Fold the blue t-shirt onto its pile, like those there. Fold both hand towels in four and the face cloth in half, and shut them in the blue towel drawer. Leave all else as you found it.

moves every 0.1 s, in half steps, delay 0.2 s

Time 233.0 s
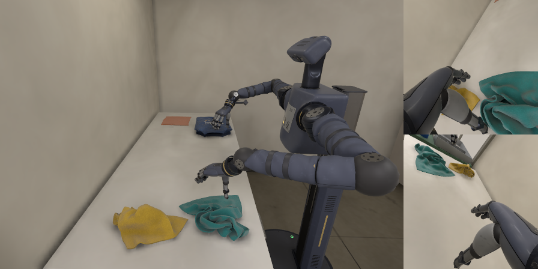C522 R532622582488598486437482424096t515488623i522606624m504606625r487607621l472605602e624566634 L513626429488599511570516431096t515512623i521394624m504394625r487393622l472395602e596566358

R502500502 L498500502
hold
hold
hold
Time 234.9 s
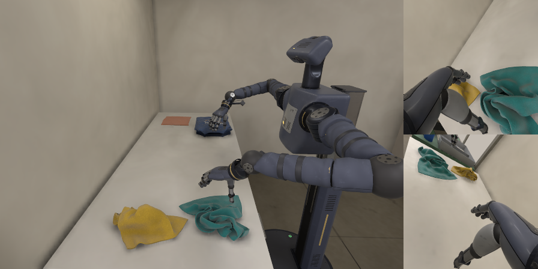C522 R529622577489598486441482421096t515488623i521606624m504606625r487607621l472605602e618565633 L516626424488599510573515433096t515512623i521394624m504394625r487393622l472395602e602567356

R511522405504484499500t500513500i500488500m500488500r500488500 L471516520496508497500t500487500i500513500m500512500r500512500l500506503
R511520405506484499500t500512500i500488500m500488500r500487500l500492503 L473514520496508497500t499488500i500513500m500512500r500512500l501509503
R513520405507484497500t500512500i500488500m500488500r500488500l500490503 L475512520496508497500t500488500i500512500m500512500r500512500l501511503
R513520405505486497500t500513500i500488500m500488500r500488500l500491502 L475514520496508497500t500487500i500505500m500512500r500512500l500511502
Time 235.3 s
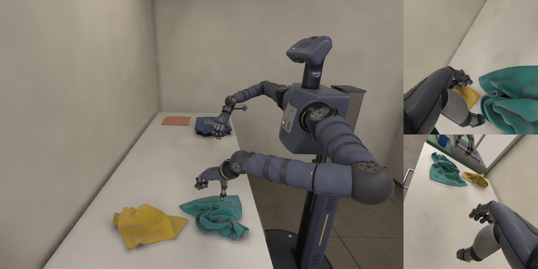C522 R532627554492599489452487413068t515506624i521587625m504589625r487588621l473594607e604570633 L509629429492599508569511428065t515494624i521417625m504411625r488411622l472406608e591573358

R513522407504486499500t500504500i500498500m500499500r500495500l500491500e417522477 L473516520496508497500t500490500i500505500m500510500r500510500l500512500
R513522407504484499500t501517498i500492499m500496499r500495500l500491500 L471516520496506497500t500491499i500506499m500502500
R511520407504484499500t500502500i500497500m500495500r500497500l500496500 L473514520496506497500t500501500i500503500m500502500l500500499
R513520405504486499500t500502500m500495500l500496500 L475514520496508497500t500495499i500503500m500503500l500501500
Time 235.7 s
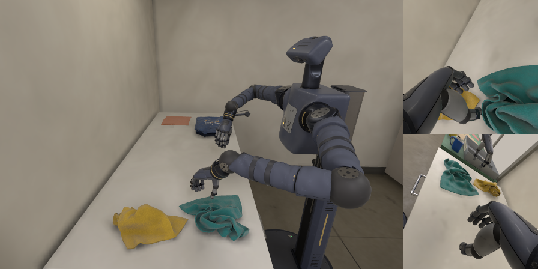C522 R534631536495600492460491409049t515516624i521578625m504581625r487578621l473582609e590575629 L504632432494600506565508424043t515482624i521424625m504424625r488423622l473421609e584577361

R513520405504486499500t500499500i500499500m499500500 L475514520498508498500t501481496i500509499m500508499
R513520405504484499500t500499500i500499500m499499500 L475514520496508497500t500497500i500501500m500501500
R513522407504484499500i501500500 L473514518496508497500t500506501i500496500
R513522407504484499500i500501500m500498500e421524421 L473514520496506497500
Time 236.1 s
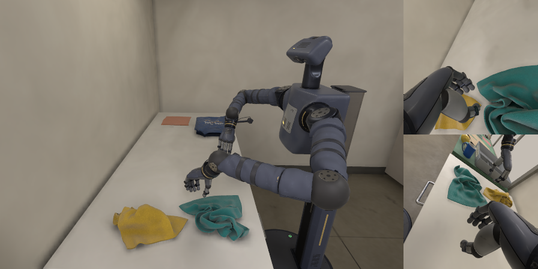C522 R537636513498600495472495404039t515521624i521574625m504577625r487575621l472577609e566583615 L498636437497600503560505420024t516469622i521432625m504428625r488425622l473423609e574582366

R511520407504486499500 L473514520496506497500
R511518405504486499500 L473514520496508497500
R513522407504484499500 L475518520496508497500
R506534420502486498500 L480530521498508498500
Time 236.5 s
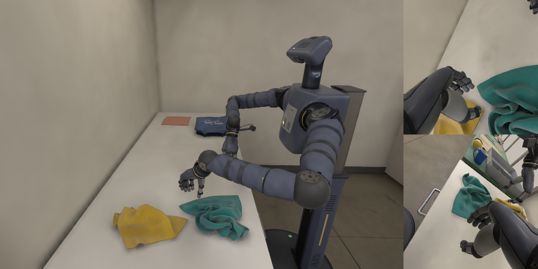C522 R540641493500600499483499401040t515520624i521575625m504575625r487575621l472577609e550589597 L492639441499600501556501417040t515481624i521426625m504426625r488425622l473423609e566586371

R502548434500488500500 L484544524500508500500
R499554439498490500500 L486554524500508500500e480520523
R497552441498490502500 L486554524500508502500
R497552439500490502500 L484552524500506502500
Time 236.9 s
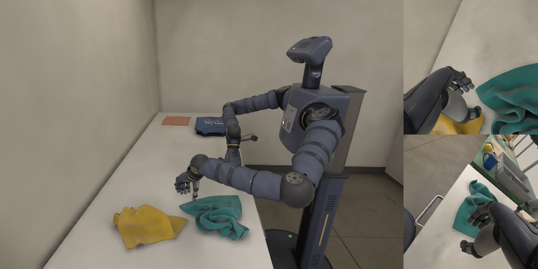C522 R540650477501600500493500400040t515520624i521575625m504575625r487575621l472577609e543595581 L488648446501600500551500414040t515481624i521426625m504425625r488425622l473423609e560590377

R499550443500490500500 L486550522500506500500
R500532464 L492532513
hold
hold
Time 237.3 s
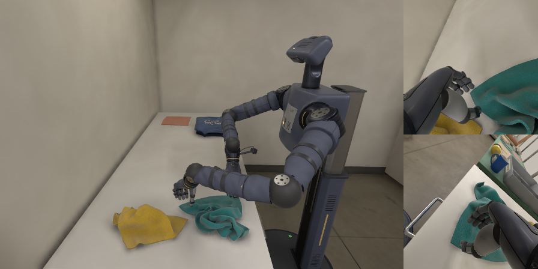C522 R540660466501600501499501400040t515520624i521575625m504575625r487575621l472577609e542601569 L485658450501600500547500412040t515481624i521426625m504425625r488425622l473423609e557595382

hold
hold
hold
R498500500
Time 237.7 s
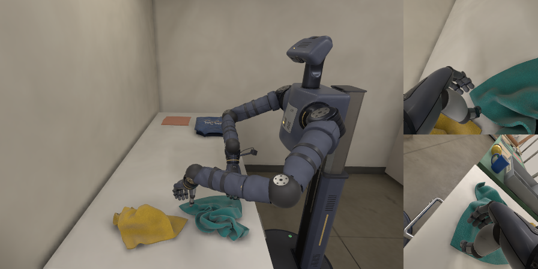C522 R540660466500600500499500400040t515520624i521575625m504575625r487575621l472577609e542601569 L485657451500600500547500412040t515481624i521426625m504425625r488425622l473423609e557595382

L500500498
hold
hold
hold
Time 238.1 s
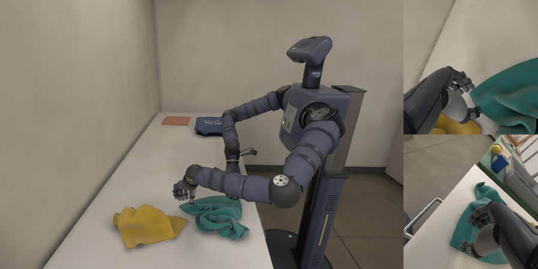C522 R540660466500600500499500400040t515520624i521575625m504575625r487575621l472577609e542601569 L485657450500600500547500412040t515481624i521426625m504425625r488425622l473423609e557595382

R498510500500498502500 L497514506
R498518500 L496526512500502500500
R500522502 L496534514
R500520502 L495530509
R500514500 L497518508
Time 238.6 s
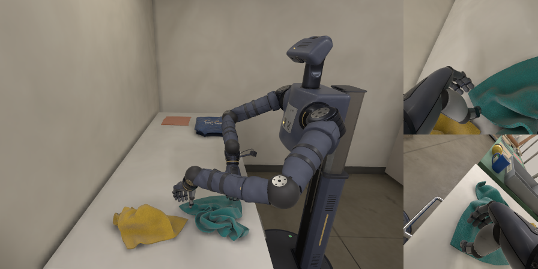C522 R539662466500600500500500400040t515520624i521575625m504575625r487575621l472577609e543602569 L485661452500600500546500411040t515481624i521426625m504425625r488425622l473423609e556598384

L498506502500500502500
hold
L502500500
hold
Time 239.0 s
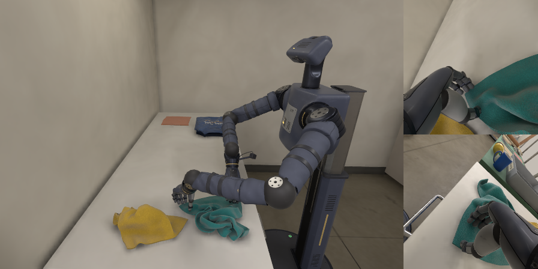C522 R539665466500600500500500400040t515520624i521575625m504575625r487575621l472577609e543603568 L484665453500600500546500411040t515481624i521426625m504425625r488425622l473423609e555599385

R500504500 L500504500
R500506500 L500506500
R500508500 L500508500
R500508500 L500508500
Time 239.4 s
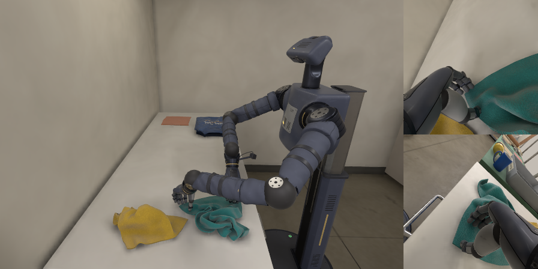C522 R539665466500600500500500400040t515520624i521575625m504575625r487575621l472577609e543604568 L484665453500600500546500411040t515481624i521426625m504425625r488425622l473423609e556599386

R502508500 L500508500
L500508500
R500506502 L500508500
R500508502 L500508500i501500501
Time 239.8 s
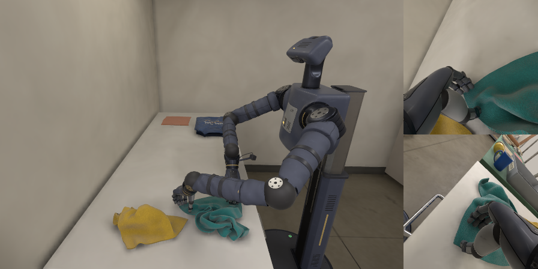C522 R539666466499600500500500400040t515519624i521574625m504574625r487575621l472577609e543604568 L484666453499600500546500411040t515481624i521426625m504426625r488425622l473423609e556600386

Ri500500501
R500508502 L500510500m499500501
Rm501500501
Rt500500501i501500500 Lt500499500i500499500m499499501
Li500498500
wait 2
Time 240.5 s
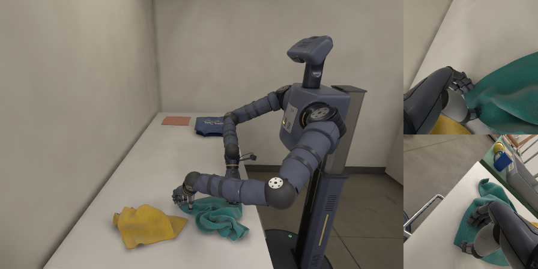C522 R540666466499600499500499400040t515519625i521574626m505574625r487575621l472577609e544604568 L484666453499600500546501411040t515482624i521427625m504426625r488425622l473423609e556600386

Lt500498500
Rt500505500i500495500m499496500r500496500l500496500 L500508498t500495500i500503500m500504500r500504500l500504500
Rt500506500i500494500m499495500r500495500l500495500 Li500505500m500505500r500505500l500505500
Rt500507500i500494500m500495500r500495500l500495500 Lt500495500r500505500l500505500
Rt501507500i500494500m500495500r500495500l500495500 L500510498t500496500i500505500m500505500r500505500l500505500
Rt501507499i500494500m500495500r500495500l500495500 Lt500496500i500505500m500505500r500505500l500505500
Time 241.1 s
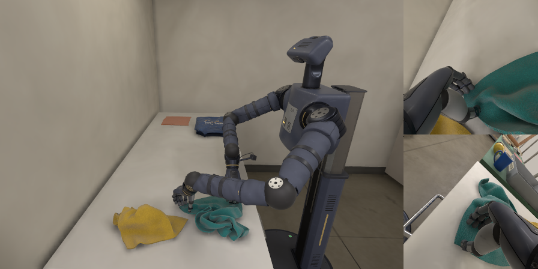C522 R540666466499600500500500400032t514523625i521569626m504570625r487571621l472572609e543604568 L484666453499600500546501411032t515478624i521430625m504431625r488429622l472428609e556600386

Rt501507499i500494500m500495500r500495500l500495500 Lt500496500i500505500m500505500r500505500l500505500
Rt501507500i500493500m500495500r500495500l500495500 Lt500496500i500505500m500505500r500505500l500505500
Rt500506500i500493500m500495500r500495500l500495500 Lt500495500i501505500m500504500r500505500l500505500
Rt500502500i500493500m500494500r500495500l500495500 Lt501495500i501505500m500504500r500505500l500505500
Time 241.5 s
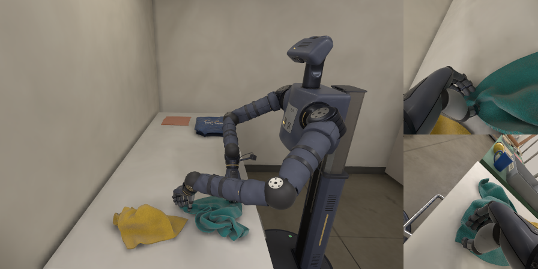C522 R540666466499600500500500400023t515527625i521564626m504565625r487565621l472567609e543604568 L484666453499600500546501411025t514475624i520435625m504436625r488435622l472433609e556600386

Ri500493500m500494500r500495500l500495500 Lt501495500i500505500m500505500r500505500l500505500
Rt501500499i500493499m500494499r500495500l500495500 Lt501495500i500505500r500505500l500505500
Ri500493499m500494499r500495500l500495500 Lt500494500i500506500m500505500r500505500l500505500
Ri500493499m500495500r500495500l501495500 Lt500494500i500506500m500505500r500505500l500505500
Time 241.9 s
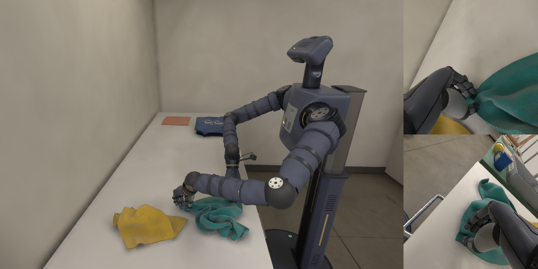C522 R540666466499600500500500400013t514529625i521554626m504557625r487558622l472560609e543604568 L484666453499600500546501411015t515471625i521441626m504442625r488442622l472440609e556600386

Rm500495500r500495500l501495500 Li500507499m500505500r500505500l500505500
Ri500496499m500495500r500495500l500495500 Lt501498499i500507499m500505500r500505500l501505500
Rm500495500r500495500l500495500 L500510498t501499499i500507499m500505500r500506500l501506500
Rm500494500r500495500l500495500 Li500506499m500505500r500505500
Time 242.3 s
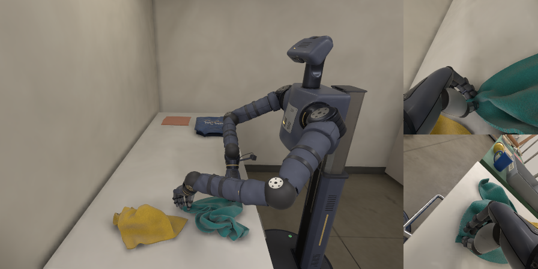C522 R540666466499600500500500400008t515527625i522548625m504552626r487552622l472554609e543604568 L484666453499600500546501411007t514469625i521447626m504447625r487448622l472446609e556600386

R499510504t501519495i498491496m501496498 Lm500506500
Rt504536486i497483491m501493495 Lt501488497i499505498m500502498
Rt506547476i496476487m501490493 Lt503469489i498513494m501506496
Lt506455478i497521489m501511493
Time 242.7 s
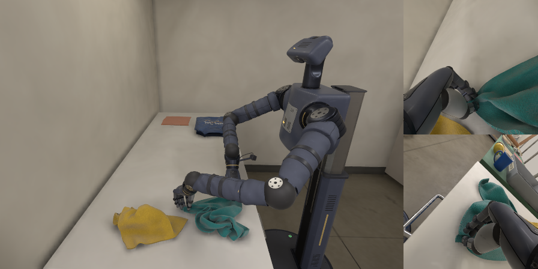C522 R540666466499600500500500400002t515531624i521547625m504549625r487547622l472549609e543604568 L484666453499600500546501411004t515470625i521452625m504451626r487453622l473451609e555600386

L500510498t507452474i497523487m501512493
Rt506544475m500487493 Lm500512493
R500510502t506545475
Lm499513493
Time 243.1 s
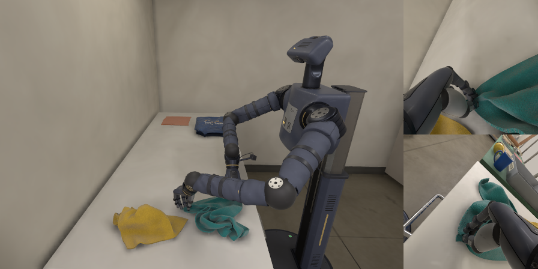C522 R540666466499600500500500400001t516532624i521547625m505549625r487547622l472549609e543604568 L484666453499600500546500411000t515467624i521452625m507451625r487453622l473451609e556600386

Rm501487493 Lt507454474i497526486
hold
Rm501487493 L500512500
Lm500513493
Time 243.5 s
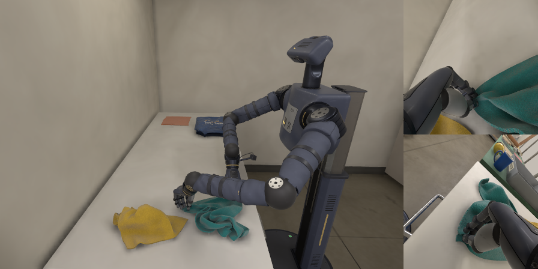C522 R540666466499600500500500400000t515532624i521547625m504548625r487547622l472549609e543604568 L484666453499600500546500411000t515466624i521451625m505451625r487453622l473451609e556600386

Rt506546475
hold
L500510498
Rm501486492
hold
L500512500
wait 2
R498510502
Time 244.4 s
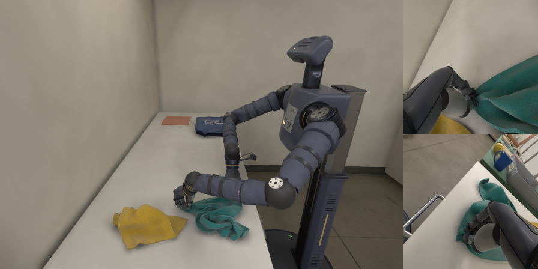C522 R540666466499600500500500400000t515533624i521548625m503548625r487547622l472549609e543604568 L484666453499600500546500411000t515466624i521451625m505452625r487453622l473451609e556600386

L500510498
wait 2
R498506502 L500508498
R498496502e502490500 L500498498e500490502
R498482502e502476500 L500484500e500476502
R500466502e502464500 L500466500e500464502
R502452500e500456502 L500450500e500456500
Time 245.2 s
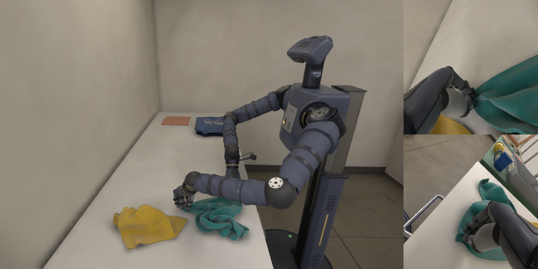C522 R540666466500600500500500400000t515533624i522548625m503548625r487547622l472549609e543603568 L484666453499600500546500411000t515466624i521451625m505452625r487453622l473451609e556599386

R502444500e498450502 L500442500e500450498
R500448500e498452502 L500446500e498452498
R500458500e500458500 L500458500e500458500
R500462500e500460500 L500464500e500460502
